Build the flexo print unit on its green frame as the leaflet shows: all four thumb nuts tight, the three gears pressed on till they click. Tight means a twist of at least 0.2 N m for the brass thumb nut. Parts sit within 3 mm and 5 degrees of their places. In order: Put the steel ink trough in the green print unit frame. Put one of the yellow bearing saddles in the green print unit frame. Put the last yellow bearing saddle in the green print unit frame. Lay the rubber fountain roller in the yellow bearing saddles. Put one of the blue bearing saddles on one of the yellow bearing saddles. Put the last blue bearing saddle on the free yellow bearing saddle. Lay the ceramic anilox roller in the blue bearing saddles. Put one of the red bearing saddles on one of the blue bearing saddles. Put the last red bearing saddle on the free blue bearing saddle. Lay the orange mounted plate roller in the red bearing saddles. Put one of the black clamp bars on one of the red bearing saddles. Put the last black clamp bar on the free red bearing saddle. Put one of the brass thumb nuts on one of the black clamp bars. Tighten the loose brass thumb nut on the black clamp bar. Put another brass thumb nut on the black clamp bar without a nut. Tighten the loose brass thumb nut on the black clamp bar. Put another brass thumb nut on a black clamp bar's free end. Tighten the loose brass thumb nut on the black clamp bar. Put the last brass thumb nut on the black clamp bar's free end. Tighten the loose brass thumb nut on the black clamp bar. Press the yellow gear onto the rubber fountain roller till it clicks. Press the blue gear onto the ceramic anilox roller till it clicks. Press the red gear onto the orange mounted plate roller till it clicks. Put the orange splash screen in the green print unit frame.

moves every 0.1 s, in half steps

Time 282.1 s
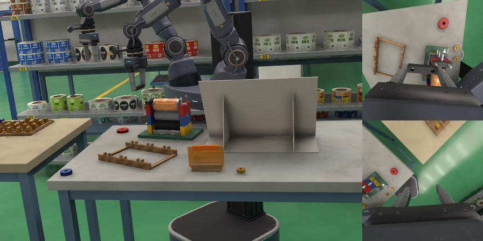C515 R388563791500600500436500577070e450485835 L448585712500600500538500593075e515486715

hold
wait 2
L503498498
L505498497
hold
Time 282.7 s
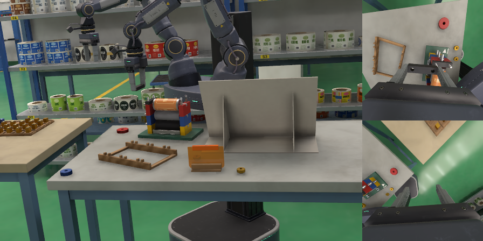C515 R388563791500600500436500577070e450485835 L448585712500600500537500593075e515486714

hold
L503500500
hold
B497502500
B489509499
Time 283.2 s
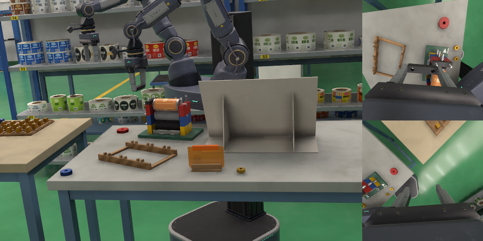C515 R388563791500600500436500577070e451485835 L449586712500600500537500593075e516486714

B477518498
B465526498
B457531498
B454533497
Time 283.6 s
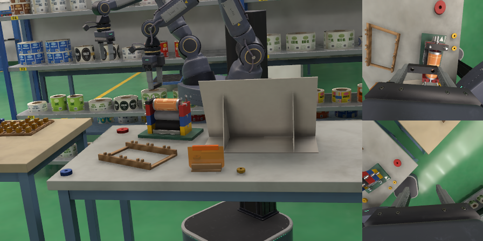C515 R409563793500600500437500578070e468485836 L469585714500600500538500592075e533486715

B454534497
B459531498
B466526498
B477517499
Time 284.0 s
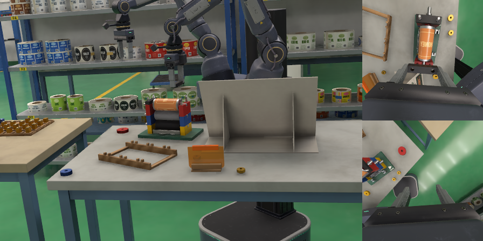C515 R430563794500600500438500578070e490485838 L489585715499600500539500592075e554486716

B488508499
hold
hold
hold
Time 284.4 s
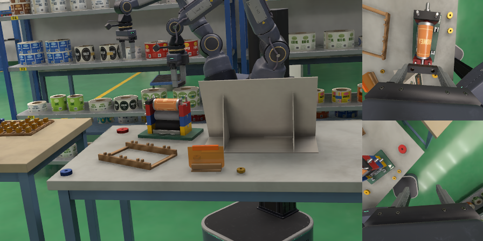C515 R431563795500600500438500578070e494485838 L490586715500600500539500592075e557486717

hold
hold
hold
hold
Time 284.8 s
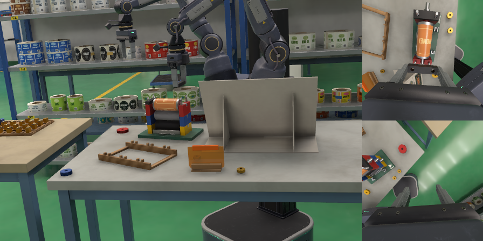C515 R431563795500600500438500578070e494485838 L490585715500600500539500592075e557486717

L503518500
L506536501
L507538500
L504528499
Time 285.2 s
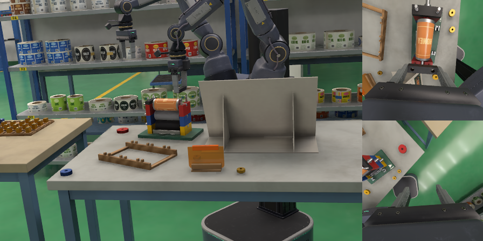C515 R431563795500600500438500578070e494485838 L491592715500600500539500592075e555487716

L503516500
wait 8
L503498500
hold
hold
hold
L504498499
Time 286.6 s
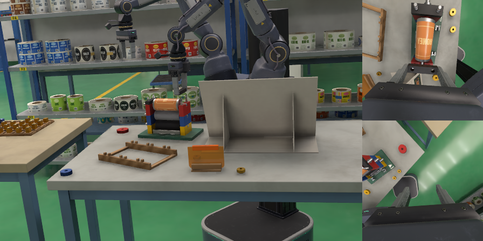C515 R431563795500600500438500578070e494485838 L491594715500600500539500592075e554488716

hold
L503498500
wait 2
L509500496497500500500
L516502491
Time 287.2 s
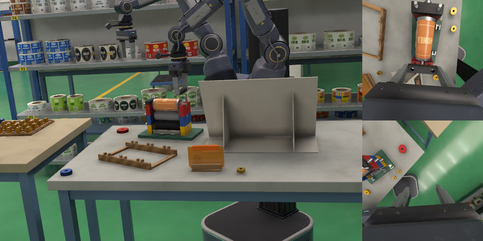C515 R431563795500600500438500578070e494485838 L492594715500600499539501592075e554488716

L514508492
L511510495
L508508497
hold
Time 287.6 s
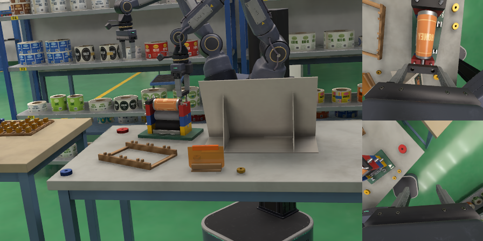C515 R431563795500600500438500578070e494485838 L493596714500600499539501592075e555488716

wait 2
L503500500
L503506500
L503510500
L502510499501500502500
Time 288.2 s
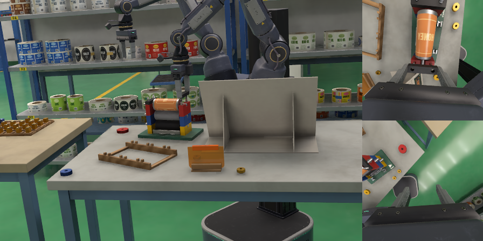C515 R431563795500600500438500578070e494485838 L493597714500600499539501592075e554488716

L503508498
L504504499
hold
hold
